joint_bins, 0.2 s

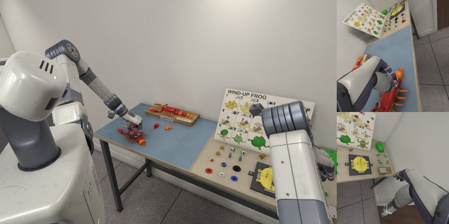R joints 93 31 -66 91 -119 94 -128, 633 -130 289, 0 0 -100, 100 0 0, 96, tips 15 -12 123, 21 106 124, 4 106 125, -13 107 122, -28 104 102. L joints 8 130 -68 116 31 25 58, 293 529 64, 0 0 -100, -94 34 0, 2, tips 15 -34 125, 16 -57 126, 6 -44 69, -10 -41 61, -22 -40 55. Torso joints 602. Base. Camera 228 -386 685, 24 85 -48, 96 -29 -3

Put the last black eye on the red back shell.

128 129 128 128 128 128 128 255 128 128 128 128 128 128 128 128 128 128 128 128 128 128 128 122 122 121 98 119 158 128 0 128 128 128 128 128 128 128 128 128 128 128 128 128 128 128 128 128 128 128
